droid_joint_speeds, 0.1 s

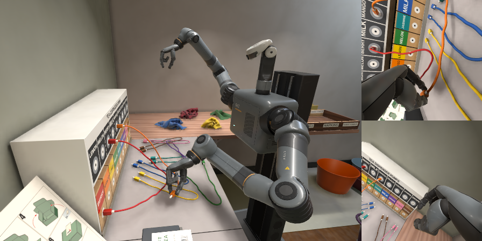R joints 98 121 -52 113 111 -84 28, 434 -385 501, 15 6 -99, 99 -6 14, 12, tips 17 26 124, 25 66 125, 6 44 75, -13 40 67. L joints 39 59 -67 133 4 -93 44, 507 184 60, 27 56 -78, -92 39 -4, 2, tips 14 -33 124, 24 -58 126, 6 -45 63, -14 -43 56. Torso joints 553. Base. Camera 629 786 567, -22 -92 -33, -97 24 1

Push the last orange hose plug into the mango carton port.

[0.01, 0.21, -0.04, 0.04, 0.05, 0.02, -0.07, 0.87, 0.000, 0.000, 0.000, 0.000, 0.000, 0.000, 0.000, 0.000, 0.000, 0.000, 0.000, 0.000, 0.10, -0.16, -0.04, -0.10, 0.02, 0.03, -0.10, 1.00, 0.000, 0.000, 0.000, 0.000, 0.000, 0.000, 0.000, 0.000, 0.000, 0.000, 0.000, 0.000, 0.000, 0.000, 0.000, 0.11]
